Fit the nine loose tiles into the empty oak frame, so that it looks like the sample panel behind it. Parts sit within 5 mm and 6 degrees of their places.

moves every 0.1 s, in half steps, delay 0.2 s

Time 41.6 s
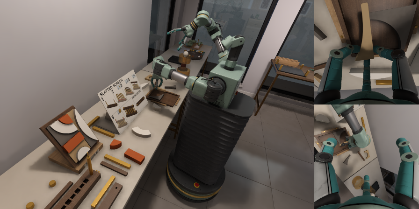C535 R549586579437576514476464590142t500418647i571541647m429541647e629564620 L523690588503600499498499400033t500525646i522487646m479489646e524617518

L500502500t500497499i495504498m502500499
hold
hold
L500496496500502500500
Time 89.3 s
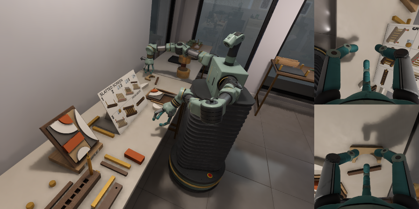C535 R502689661499600500584501555043t500471646i526515646m475514646e571617644 L524678458443582492425444465047t500531646i527484646m473484646e577609398

R503496499500500500500
hold
hold
hold
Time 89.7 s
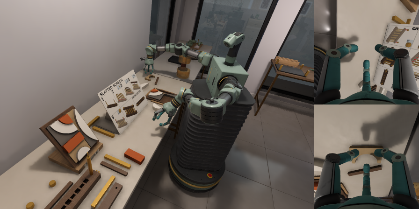C535 R503690661500600500584500554043t500471646i526515646m475514646e570618643 L524678458443582492425444465047t500531646i527484646m473484646e577609398

R501524498
R499548497500498500500
R497562496
R499556497t500503500i497498500m503498500
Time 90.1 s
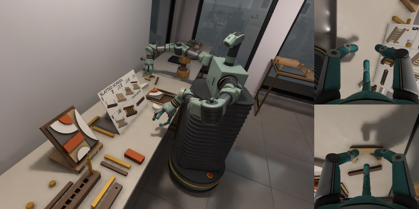C535 R502690661500600500584500554043t500471646i526515646m475514646e570618643 L524678458443582492425444465047t500531646i527484646m473484646e577609398

R502540496t500504500i496498500
R505524498t500504500i496498500m504498500
R505512498t500504500i496498500m504498500
Rt500504500i496498500
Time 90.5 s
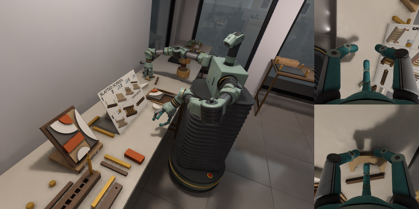C535 R501700661500600500584500554038t500473646i524514646m477513646e567625640 L524678458443582492425444465047t500531646i527484646m473484646e577609398

Rt500504500i496498500m499501500
Rt500504500i501500500
Rt500505500
Rt500505500
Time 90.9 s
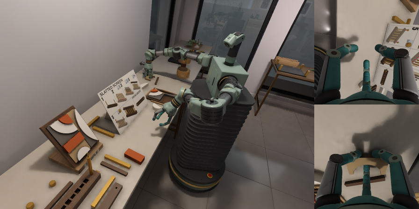C535 R501702661500600500584500554032t500478647i520511647m477513647e567626639 L524678458443582492425444465047t500531646i527484646m473484646e577609398

Rt500501499i498499499m502498499
Rt500501498i495497498m505496498
Rt500501499
R504494497t500503499i496498499
Ri497500500
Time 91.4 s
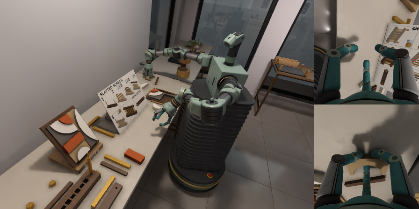C535 R502702661500600500584500554029t500480646i519510645m477513646e567626639 L524678458443582492425444465047t500531646i527484646m473484646e577609398

Rm505497499
hold
R504494500i497500499m506497498
R504484500
R505468498
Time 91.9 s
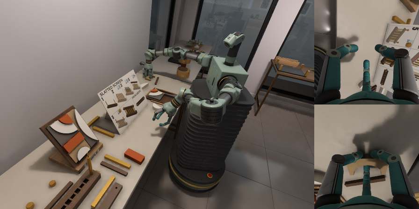C535 R501702661500600500584500554028t500481646i518510646m478513647e567626639 L524678458443582492425444465047t500531646i527484646m473484646e577609398

R504438497
R504416497
R505428498t500503499m506496498
R505456498i496499499m507495497
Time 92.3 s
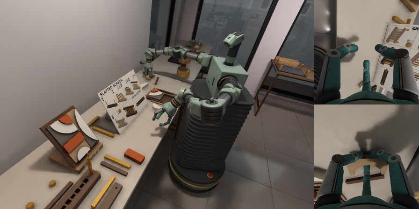C535 R501698661500600500584500555027t500481646i518510646m478513647e568623640 L524678458443582492425444465047t500531646i527484646m473484646e577609398

Rt500504499i495499498
hold
hold
hold
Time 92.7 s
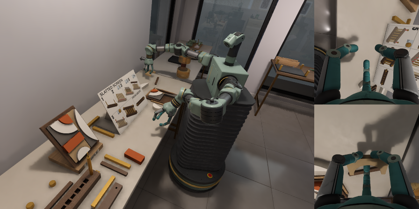C535 R502689661500600500584500554027t500481646i517509646m478513647e569618642 L524678458443582492425444465047t500531646i527484646m473484646e577609398

Ri496500499
hold
R506496496
hold
hold
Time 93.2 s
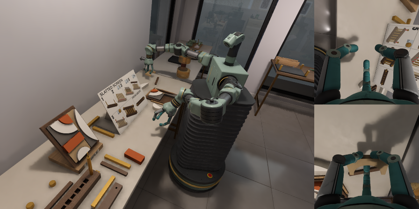C535 R501689661500600500584500554026t500482646i517509645m478513647e569618642 L524678458443582492425444465047t500531646i527484646m473484646e577609398

hold
R517492470
R531486440
R547486407500498500500
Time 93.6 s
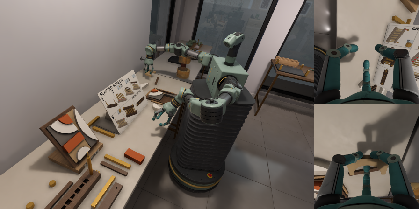C535 R502689660500600500584500554026t500482646i517509645m478513647e569618642 L524678458443582492425444465047t500531646i527484646m473484646e577609398

R556488389i497501499m507494497
R559492377499498497500
R559494373
R559496373499498497500
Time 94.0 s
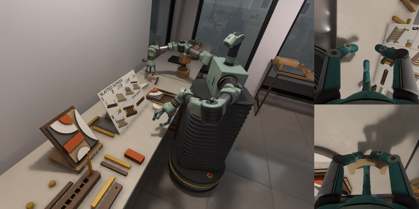C535 R509688646500600500584500555026t500482646i517509645m478513647e577613649 L524678458443582492425444465047t500531646i527484646m473484646e577609398

R559496373498498499500
R558496375498498499500e497492496
R560496376498498499500e487492489
R560496376e476490480
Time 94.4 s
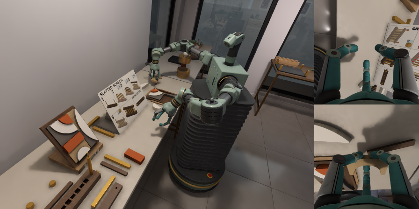C535 R518688625501600500583499556026t500482646i516509645m478513647e581611652 L524678458443582492425444465047t500531646i527484646m473484646e577609398

R558496375498498499500
R558498375
R558498375499498497500
R560498376499498497500
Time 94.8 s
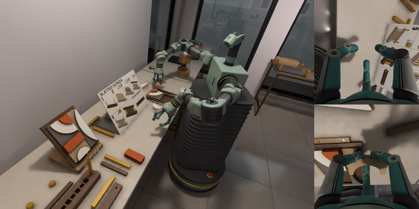C535 R527687604501600500582499557026t500482646i516509645m478513647e578609650 L524678458443582492425444465047t500531646i527484646m473484646e577609398

R560498376
R560500376498498499500
R559502377498498499500
R557506381
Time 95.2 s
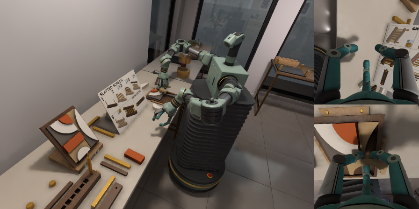C535 R537688583502600500582499558026t500482646i516509645m477513647e571610643 L524678458443582492425444465047t500531646i527484646m473484646e577609398

R553512390
R542520414498498499500i497502500
R529526441i496498498m507496497
R517520470
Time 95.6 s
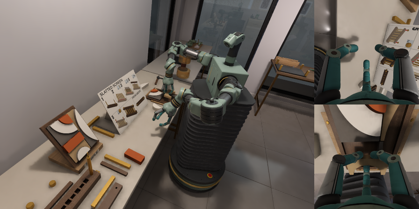C535 R546689563502600500581499558026t500482646i516510645m477513647e561612631 L524678458443582492425444465047t500531646i527484646m473484646e577609398

hold
hold
R502498501
R502498501t500503498i497500499m507495497
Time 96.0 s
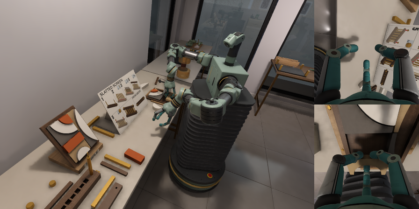C535 R549693558502600499581499559025t500482646i516508645m478513647e557615625 L524678458443582492425444465047t500531646i527484646m473484646e577609398

hold
hold
hold
hold
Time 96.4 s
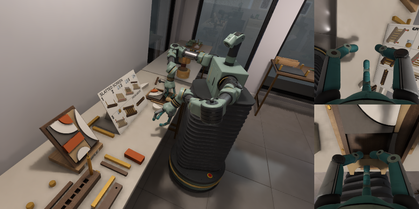C535 R549693557502600499581499559025t500482645i516508645m478513647e557615625 L524678458443582492425444465047t500531646i527484646m473484646e577609398

hold
R500498504
Ri496501499m507494497
hold
R503498504
hold
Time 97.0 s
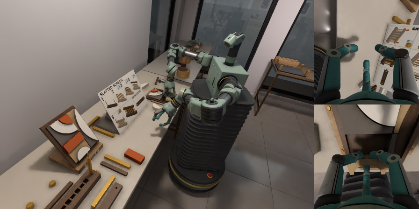C535 R548693558502600499581499559025t500482645i516509645m478513647e557616626 L524678458443582492425444465047t500531646i527484646m473484646e577609398

Ri497499499m507496497
hold
R499498502501500498500
R496500503498498495500
R495504502497498492500
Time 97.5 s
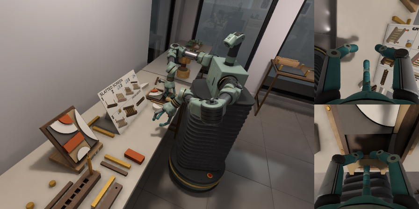C535 R548693558502600499581499559025t500482645i516508645m478513647e557616626 L524678458443582492425444465047t500531646i527484646m473484646e577609398

R496506503
R499510502
R502516501
R502520501
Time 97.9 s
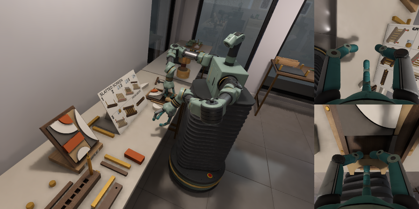C535 R547694558506600498580496560025t500482645i516508645m478513646e557616626 L524678458443582492425444465047t500531646i527484646m473484646e577609398

R503516504
R504510506
R504512506
R503514504
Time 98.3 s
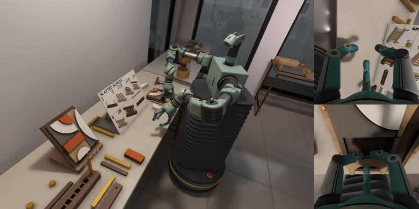C535 R547697558506600498580496560025t500482645i516508645m478513646e557619626 L524678458443582492425444465047t500531646i527484646m473484646e577609398

R504518500
R503514499
R503508499
R503502499i496501499m506494497
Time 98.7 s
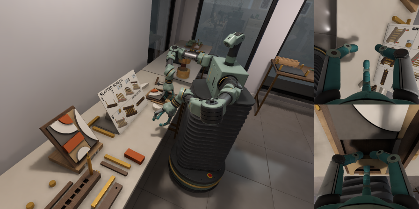C535 R548700559506600498580496560025t500482645i516508645m478513646e557620626 L524678458443582492425444465047t500531646i527484646m473484646e577609398

hold
hold
hold
Ri497499499m508496497
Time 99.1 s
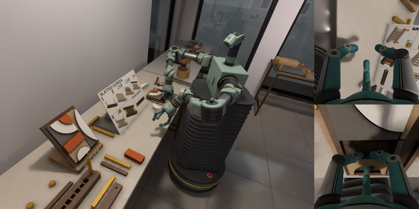C535 R548701558506600498580496560025t500482645i516509645m477513647e557621626 L524678458443582492425444465047t500531646i527484646m473484646e577609398

Rt500501500i499500500m506497498
R502496501t500496500i504503501m503499499
R502490501t500492501i507505502m499500500
R501462503t500491501i507505502
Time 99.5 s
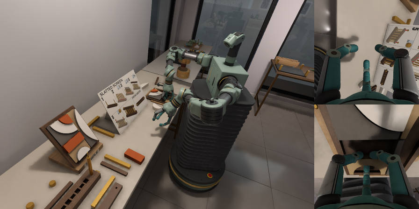C535 R548701558506600498580496560025t500482645i516508645m477513647e557621626 L524678458443582492425444465047t500531646i527484646m473484646e577609398

R500432504499502502500t500493501i506505501m499500500
R487404514499516515500t500498500i503502500
R473396525498532528500t500496500i504502500m497502500
R458410537494540539500t500489500i510506500m490506500
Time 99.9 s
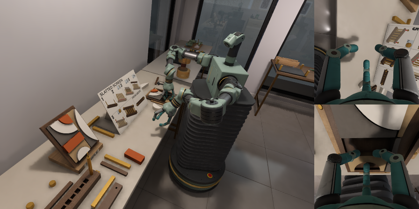C535 R548696558506600498580497560038t500473647i523513647m477513647e557618626 L524678458443582492425444465047t500531646i527484646m473484646e577609398

R449432546492542545500t500486500i512507500m487508500
R443454550491538547500m490506500e540482550
R438466550490538548500t500495500e538488545
R432476554490538548500e535502542
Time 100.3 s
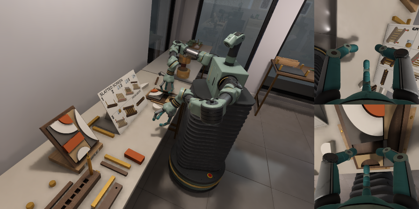C535 R541681563486599496589514543058t500462647i532519647m468518647e563609633 L524678457443582492425444465047t500531646i527484646m473484646e577609398

R426480557489542546500
R409486569487548531500
R395494580485554513500
R392502581486554489500
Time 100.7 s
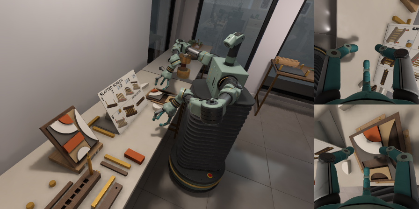C535 R529677572459591497589541521069t500458647i537521647m463521647e569609641 L524678458443582492425444465047t500531646i527484646m473484646e577609398

R399510576485550471500
R405514568484548459500
R410522563484546455500
R417530558486544455500
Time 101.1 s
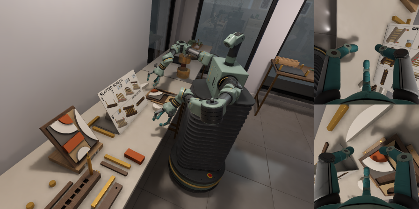C535 R511677585460592502591540490069t500458647i537521647m463521647e571612643 L524678458443582492425444465047t500531646i527484646m473484646e577609398

R423538554490542457500
R440546542493538463500
R458550531496532471500
R478538518498522481500
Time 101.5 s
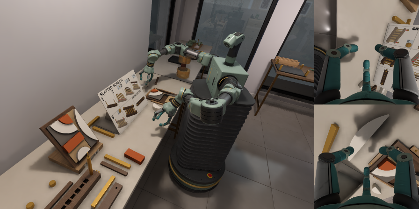C535 R497682595486599501592513464069t500458647i537521647m463521647e563615635 L524678458443582492425444465047t500531646i527484646m473484646e577609398

hold
hold
R504500502
hold
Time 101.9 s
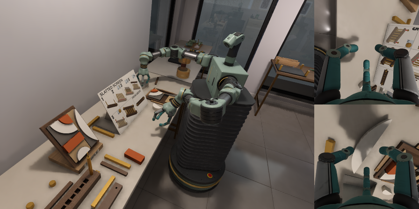C535 R492689599500600500587500450069t500458647i537521647m463521647e557619625 L524678458443582492425444465047t500531646i527484646m473484646e577609398

hold
hold
R497512501
R495526502
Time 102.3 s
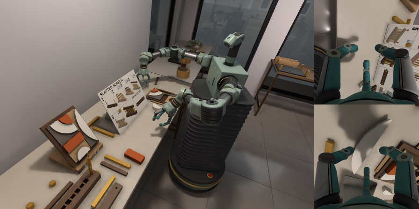C535 R492690599500600500587500450069t500458647i537521647m463521647e557619625 L524678458443582492425444465047t500531646i527484646m473484646e577609398

R496538500
R497540501t500504500i497498500m504498500
R502534501t500505500i496497500m504497500
R504524502t500505500m504497500
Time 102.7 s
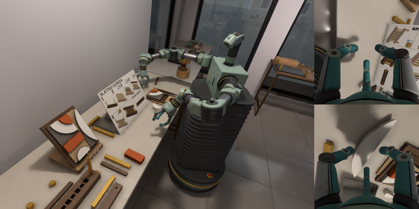C535 R491694599500600500587500450069t500458647i537521647m463521647e556621624 L524678458443582492425444465047t500531646i527484646m473484646e577609398

Rt500505500i496497500m505497500
Rt500502500i501500500
R502500501t500500499i501501500m505497500
R502500501m505497500
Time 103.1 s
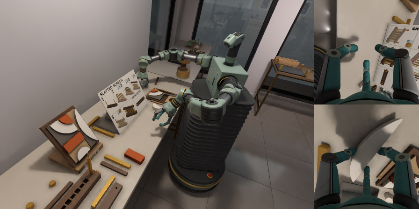C535 R491698599500600500587500450059t500463647i533519647m468519647e556624623 L524678458443582492425444465047t500531646i527484646m473484646e577609398

Rm505496500
Rt500503500i497498499m502497499
Rt500507499i492495498m505495497
Rt500509499i490494498m507494497
Ri493495498
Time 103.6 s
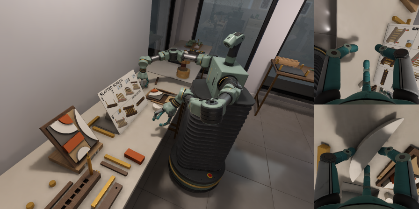C535 R491699599500600500587500450057t500462646i533519646m472518647e556625623 L524678458443582492425444465047t500531646i527484646m473484646e577609398

Rt500509498i496495499m507493498
hold
R502496501t500508498m505492498
hold
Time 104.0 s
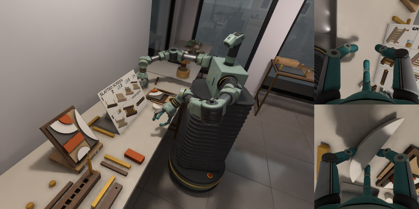C535 R491699599500600500587500450052t500463646i528518646m474518646e556625623 L524678458443582492425444465047t500531646i527484646m473484646e577609398

R504494502i495495498m507494497
R504484500
R504468500
R503438499i496495499m504494498
R502416501
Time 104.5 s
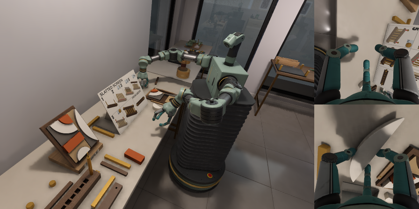C535 R491698599500600500587500450050t500463646i527518645m476518646e556624623 L524678458443582492425444465047t500531646i527484646m473484646e577609398

R502426501
hold
R504482500
Rm503493498
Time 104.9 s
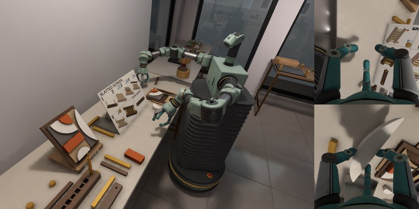C535 R490687599500600500587500450050t500463646i527518646m476518646e556618624 L524678458443582492425444465047t500531646i527484646m473484646e577609398

hold
hold
hold
hold
R504496500
